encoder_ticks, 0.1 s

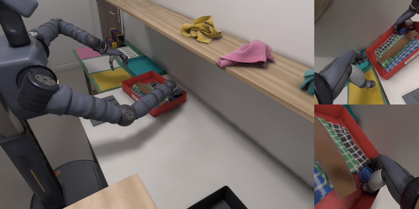R joints 53 7 -39 49 48 -51 -21, 718 -47 823, 8 7 -99, 77 63 10, 58, tips 15 10 124, 22 83 126, 4 83 125, -13 84 121, -27 86 109. L joints 85 67 -93 135 38 -71 77, 487 230 983, 17 0 -99, -99 0 -17, 73, tips 15 -3 125, 21 -91 125, 4 -91 125, -13 -91 122, -27 -91 109. Torso joints 696. Base. Camera 154 -889 1588, 37 69 -62, 89 -47 1
2649,2123,1606,2605,2589,1464,1812,58,15,10,124,22,83,126,4,83,125,-13,84,121,-27,86,109,3017,2816,985,3579,2476,1243,2925,73,15,-3,125,21,-91,125,4,-91,125,-13,-91,122,-27,-91,109,696,0,0,2048

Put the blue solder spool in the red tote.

2651,2125,1607,2613,2587,1457,1818,59,15,10,124,21,84,126,4,83,125,-13,84,121,-27,86,109,3017,2816,985,3579,2476,1243,2925,73,15,-3,125,21,-91,125,4,-91,125,-13,-91,121,-27,-93,107,696,0,0,2048
